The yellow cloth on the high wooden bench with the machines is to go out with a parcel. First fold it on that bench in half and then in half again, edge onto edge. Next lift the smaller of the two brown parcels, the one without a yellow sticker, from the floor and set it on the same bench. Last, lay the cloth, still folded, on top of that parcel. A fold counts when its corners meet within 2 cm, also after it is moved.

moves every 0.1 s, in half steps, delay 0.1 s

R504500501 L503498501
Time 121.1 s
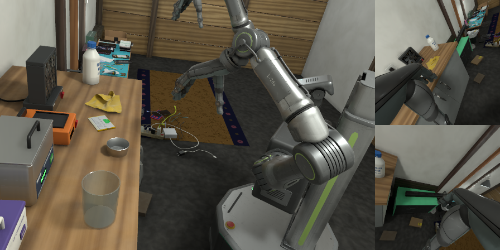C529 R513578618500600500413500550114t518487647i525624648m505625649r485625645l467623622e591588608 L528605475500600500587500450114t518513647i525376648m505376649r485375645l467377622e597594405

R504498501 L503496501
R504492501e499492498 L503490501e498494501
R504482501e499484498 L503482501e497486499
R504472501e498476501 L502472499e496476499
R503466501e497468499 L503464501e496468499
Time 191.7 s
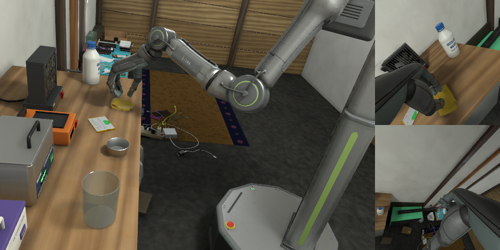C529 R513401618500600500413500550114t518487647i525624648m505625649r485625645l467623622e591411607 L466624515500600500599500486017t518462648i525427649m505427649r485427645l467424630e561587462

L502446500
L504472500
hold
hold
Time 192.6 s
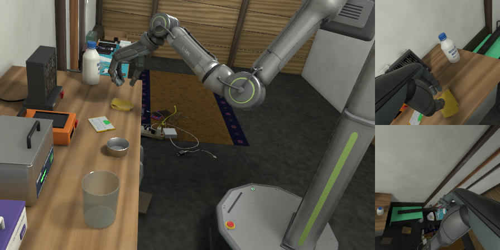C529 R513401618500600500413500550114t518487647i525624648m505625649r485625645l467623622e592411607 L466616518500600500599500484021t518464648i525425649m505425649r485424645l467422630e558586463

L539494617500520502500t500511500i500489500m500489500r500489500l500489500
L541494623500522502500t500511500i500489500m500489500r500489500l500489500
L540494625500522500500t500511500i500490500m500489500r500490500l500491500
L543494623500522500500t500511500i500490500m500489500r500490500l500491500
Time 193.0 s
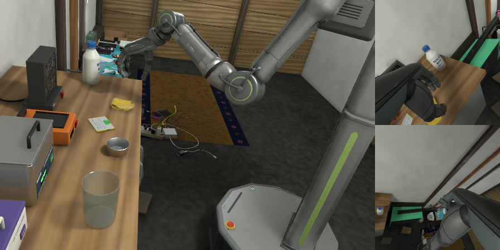C529 R513401618500600500413500550114t518487647i525624648m505625649r485625645l467623622e592411607 L472615537500600500596500474048t518477648i525411649m505411649r485410645l467408630e561589479

L543494623500522500500t500511500i500489500m500489500r500489500l500490500
L542494623500522500500t500511500i500489500m500489500r500489500l500489499
L542494625500522500500t500511500i500489500m500489500r500489500l500491497
L542494625500522500500t500511500i500489500m500490500r500489500l500491497
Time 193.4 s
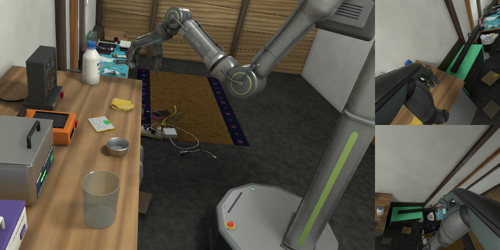C529 R513401618500600500413500550114t518487647i525624648m505625649r485625645l467623622e591411607 L479615558500600500592500461076t518491648i525397649m505397649r485396645l467393630e566590498

L542494625500522500500t500511500i500489500m500490500r500489500l500492497
L540494623500522500500t500511500i499491500m500489500r500489500l500492497
L542500623502522500500t500511499i499494500m500489500r500490500l499491496
L541510617502522502500i500494499m500492500r500493500l499492496
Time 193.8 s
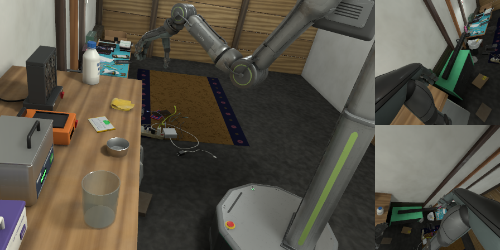C529 R513401618500600500413500550114t518487647i525624648m505625649r485625645l467623622e591411607 L485614579500600499586499450105t518506648i525382649m505383649r485382645l468385626e570587514

L533540597502518502500i500495499
L524574569500514502500
L515600538
L508608516
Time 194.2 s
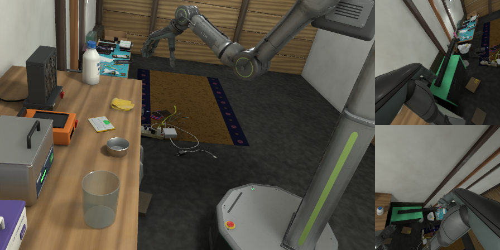C529 R513401618500600500413500550114t518487647i525624648m505625649r485625645l467623622e591411607 L491620597500600499580500440114t518513647i525375648m505375649r485375645l467377623e573584525

L504598502502500500500
L502580496
L502550494
hold
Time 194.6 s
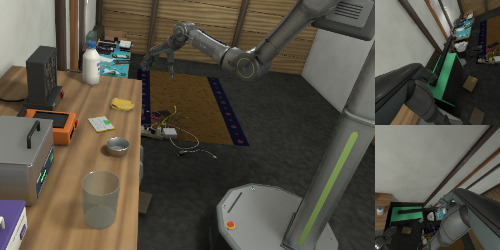C529 R513401618500600500413500550114t518487647i525624648m505625649r485625645l467623622e591411607 L492637599500600499579499439114t518513647i525375648m505375649r485375645l467377622e575585525

hold
hold
hold
hold
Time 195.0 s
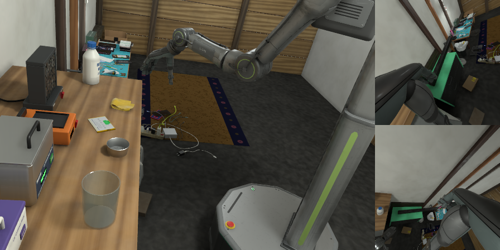C529 R513401618500600500413500550114t518487647i525624648m505625649r485625645l467623622e591411607 L492640599500600500579500439114t518513647i525375648m505375649r485375645l467377622e575585524

hold
R506502498 L502500498
R506508498e498510502 L502506498e492504500
R506516498e498518502 L502514500e492512502
R506526498e500526500 L502524500e492522502
R506536500e502534498 L500532500e492532502
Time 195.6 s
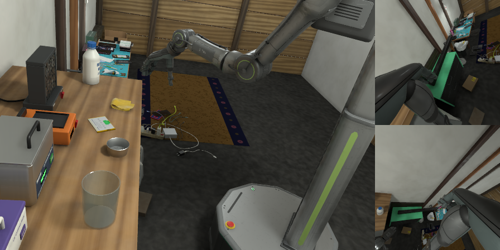C529 R513402618500600500413500550114t518487647i525624648m505625649r485625645l467623622e591412608 L492642598500600500579500439114t518513647i525375648m505375649r485375645l467377622e575586524

R506546500e502544500 L502540500e492542502
R506554500e496556504 L502548500e492548502
R506560498e486572514 L502556500e492550500
R506562498e481576517 L502560500e492550500
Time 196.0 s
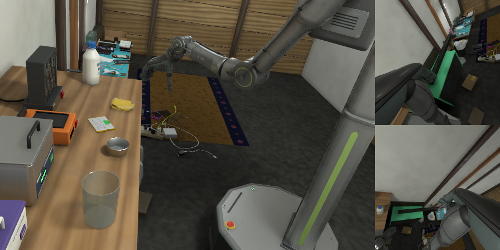C529 R513410618500600500413500550114t518487647i525624648m505625649r485625645l467623622e591419608 L492649599500600500579500439114t518513647i525375648m505375649r485375645l467377622e575593524

R506558500e488566510 L502556500e492548500
R506554500e498554502 L502550500e494548500
R506550498e502548498 L502548498e494550500
R508550496e502550498 L502548498e494550500
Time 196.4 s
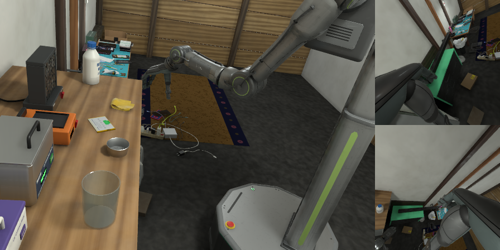C529 R513420619500600500413500550114t518487647i525624648m505625649r485625645l467623622e588431610 L492659599500600500579500439114t518513647i525375648m505375649r485375645l467377622e574601524

R506552498e500552500 L502550498e492550500
R504552500e502550498 L502550500e492550502
R504550500e504546496 L502548500e494550502
R506552500e502550498 L502550500e494550502
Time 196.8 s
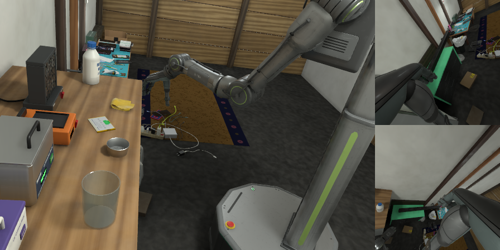C529 R513429618500600500413500550114t518487647i525624648m505625649r485625645l467623622e588440610 L492668599500600500579500439114t518513647i525375648m505375649r485375645l467377622e574610524

R506554498e500554500 L502552500e494552502
R506554498e500554500 L502552498e494552500
R504552498e502550498 L502550500e494550500
R504550498e502548496 L500546500e494550500
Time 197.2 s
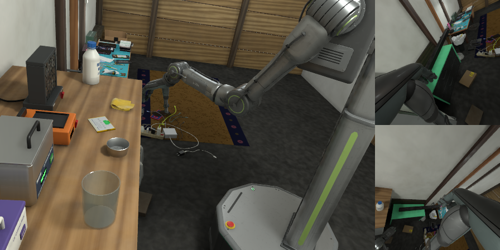C529 R513438618500600500413500550114t518487647i525624648m505625649r485625645l467623622e588449610 L492677599500600500579500439114t518513647i525375648m505375649r485375645l467377622e574619524

R506552498e500552498 L502550500e494550502
R506552498e502552498 L502550500e494552502
R506554500e500554500 L502552498e494552500
R504552500e502550498 L502550498e494552500
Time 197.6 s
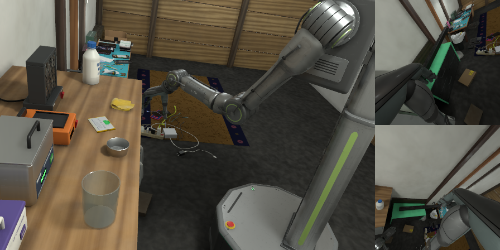C529 R513447618500600500413500550114t518487647i525624648m505625649r485625645l467623622e588458610 L492686599500600500579500439114t518513647i525375648m505375649r485375645l467377622e574628524

R504554500e500552500 L502552498e494550500
R504552498e502550498 L502550500e494550502
R506552498e500552500 L502550500e494550502
R506552498e500552500 L500550500e494550502
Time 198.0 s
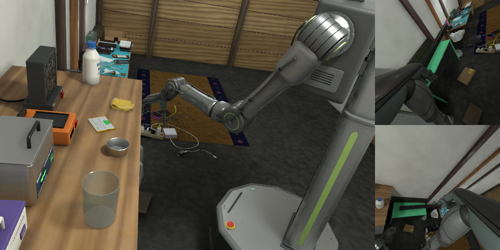C529 R513456618500600500413500550114t518487647i525624648m505625649r485625645l467623622e588467610 L492695598500600500579500439114t518513647i525375648m505375649r485375645l467377622e574637524

R506552500e502552500 L502550500e494552502
R504554500e500554500 L502552500e494552500
R504552500e502550498 L502550500e494552500
R504552498e502550498 L502550500e494550500
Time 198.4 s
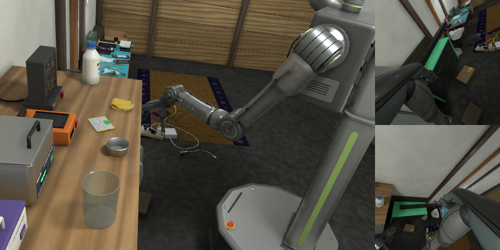C529 R513465618500600500413500550114t518487647i525624648m505625649r485625645l467623622e588476610 L492704599500600500579500439114t518513647i525375648m505375649r485375645l467377622e574646524

R504552498e500552500 L500550500e494550500
R504552498e500554500 L500550498e494550500
R504552500e500552500 L500550498e494550500
R504550500e502548498 L502548500e496550500
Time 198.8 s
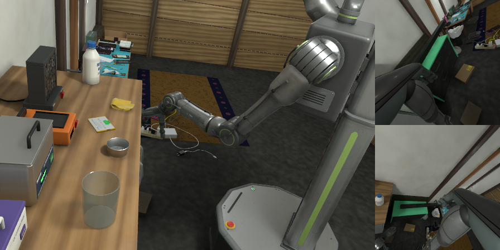C529 R513474618500600500413500550114t518487647i525624648m505625649r485625645l467623622e588485610 L492713599500600500579500439114t518513647i525375648m505375649r485375645l467377622e574655524

R506544498e508540492 L502544500e496550502
R506536498e523522481 L502536500e496550502
R506528498e523514481 L502526500e496540502
R506520498e514508486 L502516500e496526502
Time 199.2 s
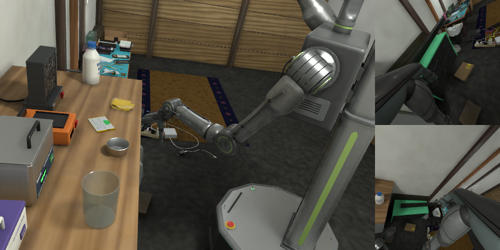C529 R513482618500600500413500550114t518487647i525624648m505625649r485625645l467623622e589492609 L492721599500600500579500439114t518513647i525375648m505375649r485375645l467377622e574664524

hold
hold
hold
hold
hold
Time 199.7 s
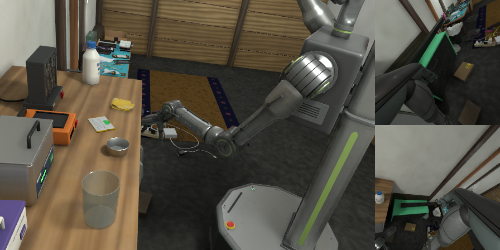C529 R513483618500600500413500550114t518487647i525624648m505625649r485625645l467623622e592493607 L492722599500600500579500439114t518513647i525375648m505375649r485375645l467377622e574667524

R504502500 L500502498
R504508500e498510500 L500506498e496506500
R504516500e500518500 L502514500e496516500
R504528498e500526498 L502524500e496526500
R504536498e502536498 L502534500e496536500
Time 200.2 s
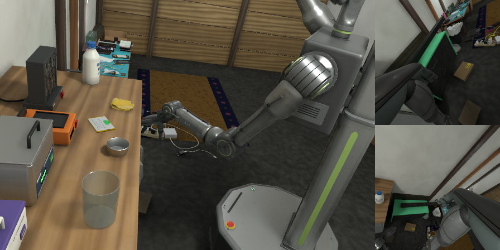C529 R513484618500600500413500550114t518487647i525624648m505625649r485625645l467623622e591495608 L492724598500600500579500439114t518513647i525375648m505375649r485375645l467377622e574668524

R504544498e500546500 L502542500e496544500
R504554500e492560508 L500552500e494548500
R506562500e481576517 L500560500e494550500
R504564500e479580517 L500562500e494552500
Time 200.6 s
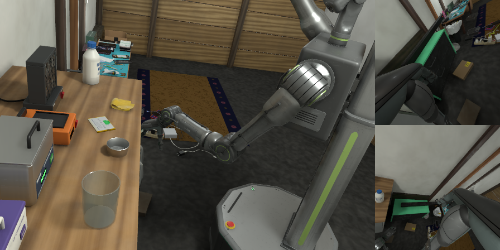C529 R513491618500600500413500550114t518487647i525624648m505625649r485625645l467623622e591502608 L492731599500600500579500439114t518513647i525375648m505375649r485375645l467377622e574675524

R504560500e488568510 L502556500e496550500
R506554498e498554502 L502550500e496550500
R506550498e502550498 L502548498e496552500
R506550498e502550498 L502550498e496552500
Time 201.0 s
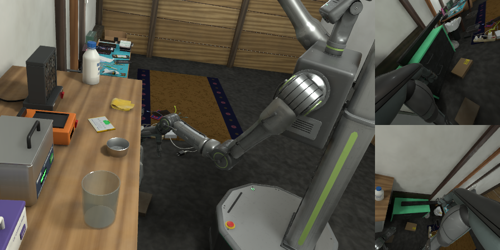C529 R513502618500600500413500550114t518487647i525624648m505625649r485625645l467623622e588514610 L492741599500600500579500439114t518513647i525375648m505375649r485375645l467377622e574684524

R504552500e500552500 L502552498e496552500
R504552500e502550498 L500550500e496550500
R504552500e500554500 L500550500e496552500
R504550498e502550498 L500548500e496552500
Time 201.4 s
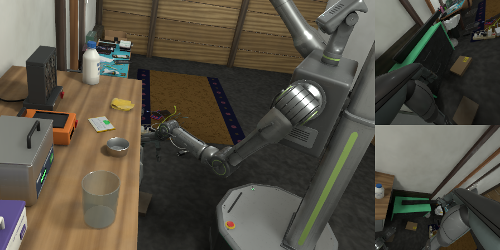C529 R513511618500600500413500550114t518487647i525624648m505625649r485625645l467623622e588523610 L492750598500600500579500439114t518513647i525375648m505375649r485375645l467377622e574693524

R504552498e498554500 L502552500e496552500
R504552498e500554500 L502552500e496552500
R504552500e500552498 L502550500e496552500
R504554500e500554500 L500552500e496552500
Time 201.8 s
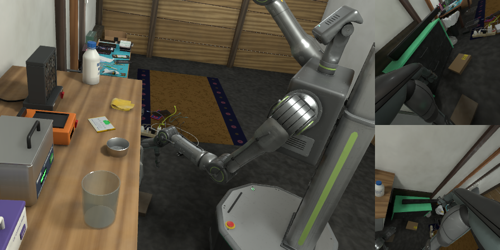C529 R513520618500600500413500550114t518487647i525624648m505625649r485625645l467623622e588532610 L492759599500600500579500439114t518513647i525375648m505375649r485375645l467377622e574702524

R504552500e502552498 L500550500e496552500
R504554498e498556500 L500552500e496552500
R502552498e500552498 L502550500e496552500
R504550498e500552500 L502548500e498552500
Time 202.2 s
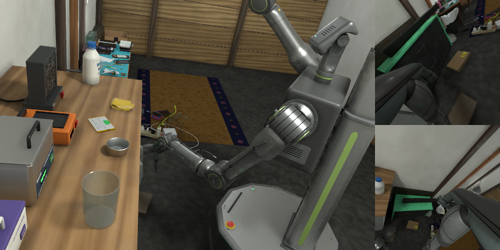C529 R513529618500600500413500550114t518487647i525624648m505625649r485625645l467623622e588541610 L492768599500600500579500439114t518513647i525375648m505375649r485375645l467377622e574711524

R504552500e500552500 L502550500e498550500
R504550500e502550498 L500550500e496552500
R504552500e500552500 L500550500e496552500
R504552500e500552500 L500550500e496552500
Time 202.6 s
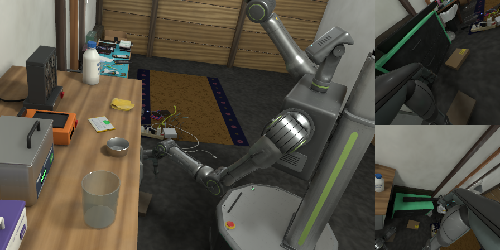C529 R513538618500600500413500550114t518487647i525624648m505625649r485625645l467623622e588550610 L492777599500600500579500439114t518513647i525375648m505375649r485375645l467377622e574720524

R504552498e500554500 L500550498e498552500
R502554500e498556500 L500552498e498552500
R502552498e500552498 L500550498e498552500
R504550498e500552498 L502550500e498552500
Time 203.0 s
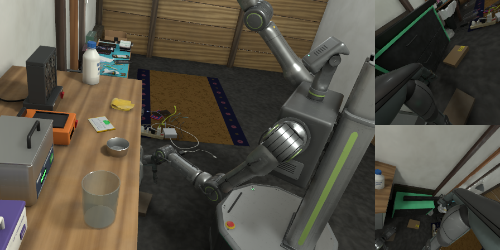C529 R513547618500600500413500550114t518487647i525624648m505625649r485625645l467623622e588559610 L492786598500600500579500439114t518513647i525375648m505375649r485375645l467377622e574729524

R504550498e500552500 L502550500e498552500
R504550500e500552500 L502550500e498550500
R504550500e500552500 L500550500e496550500
R502550500e502548498 L500548500e496550500
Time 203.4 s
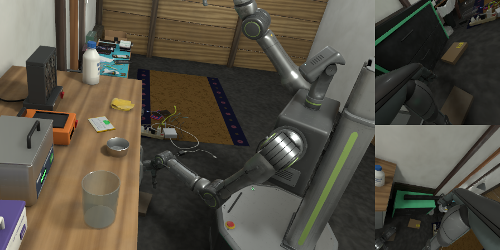C529 R513556618500600500413500550114t518487647i525624648m505625649r485625645l467623622e588568610 L492795598500600500579500439114t518513647i525375648m505375649r485375645l467377622e574738524

R504544500e510540492 L500542500e498550500
R504536500e523520479 L500534500e498550502
R504526498e521514483 L502526500e498540500
R504516498e512510488 L502516500e498524500
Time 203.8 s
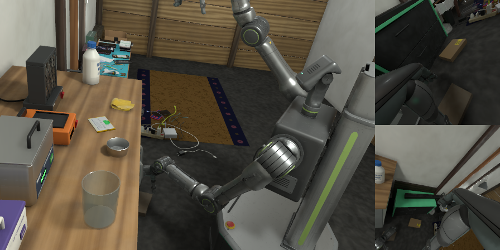C529 R513564618500600500413500550114t518487647i525624648m505625649r485625645l467623622e590575609 L492803598500600500579500439114t518513647i525375648m505375649r485375645l467377622e574746524

Re500510498
R502504500 L500502500
hold
hold
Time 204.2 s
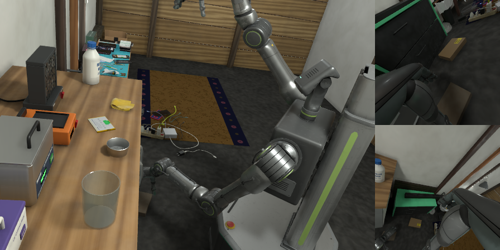C529 R513566618500600500413500550114t518487647i525624648m505625649r485625645l467623622e591575607 L492805599500600500579500439114t518513647i525375648m505375649r485375645l467377622e574749524

hold
L498508496504492498500
L496518492506482498500
L494532488508472496500
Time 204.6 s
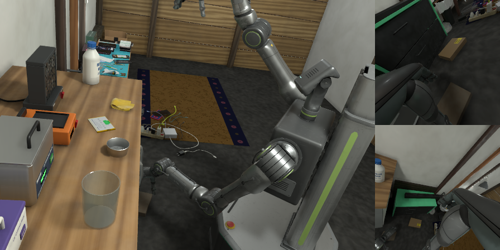C529 R513566618500600500413500550114t518487647i525624648m505625649r485625645l467623622e591576608 L492805599500600500580500440114t518513647i525375648m505375649r485375645l467377622e574749524

L494538486510466496500
L494542484512460496500
L492544484512458496500
L492544484512460496500
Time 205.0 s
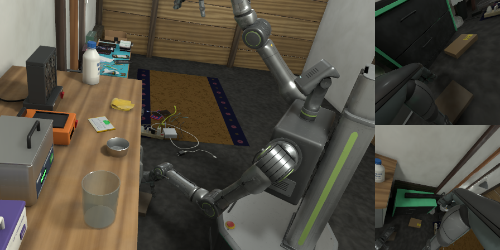C529 R513566618500600500413500550114t518487647i525624648m505625649r485625645l467623622e591576608 L491811596502600506590501456114t518513647i525375648m505375649r485375645l467377622e575750523

L494542486512462496500
L494536486510466496500
L496528490508474498500
L498516494504484498500
